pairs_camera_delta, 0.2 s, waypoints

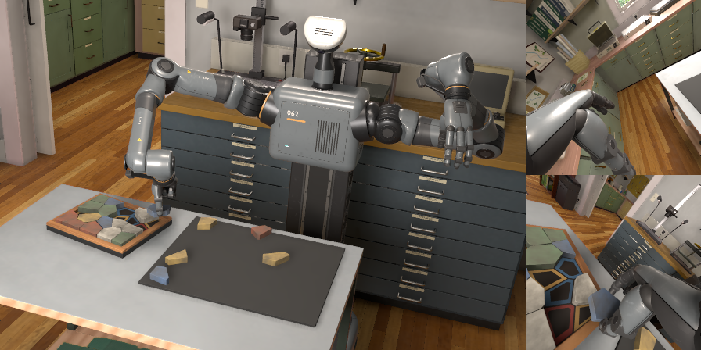R -306 94 1923, -6 90 43, 1 -43 90, 28, tips 17 15 124, 26 75 125, 6 45 64, -14 42 57. L 468 -57 1622, -6 90 42, 2 -42 91, 96, tips 17 13 122, 29 -106 123, 6 -107 125, -18 -107 121. Base. Camera 990, 6 -90 -42

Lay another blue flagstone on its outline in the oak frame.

R: position x=-90 y=-22 z=+34 rotation rx=-0.9 ry=+15.7 rz=+7.8 grip=-14 thumb thumb_x=+1 thumb_y=+8 thumb_z=+0 index index_x=-1 index_y=-8 index_z=-1 middle middle_x=+0 middle_y=+0 middle_z=+0 ring ring_x=+0 ring_y=+0 ring_z=+0 | L: position x=+0 y=+0 z=+0 | base forward=+0 left=+0 turn_left=-0.1
